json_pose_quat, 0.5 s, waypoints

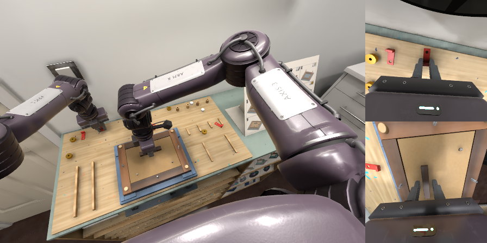R 455 -4 67, 0 0 -100, -100 -1 0, 30. L 674 192 27, 13 2 -99, 12 -99 0, 15. Base. Camera 129 -26 632, 58 -22 -78, -35 -94 0
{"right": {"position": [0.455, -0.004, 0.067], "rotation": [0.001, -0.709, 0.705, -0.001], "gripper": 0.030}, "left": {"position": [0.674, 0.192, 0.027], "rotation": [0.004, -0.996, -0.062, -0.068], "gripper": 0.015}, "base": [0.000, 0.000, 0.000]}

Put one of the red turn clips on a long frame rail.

{"right": {"position": [0.459, -0.047, 0.110], "rotation": [0.000, -0.595, 0.804, -0.024], "gripper": 0.018}, "left": {"position": [0.660, 0.184, 0.092], "rotation": [0.008, -0.998, 0.004, -0.064], "gripper": 0.000}}
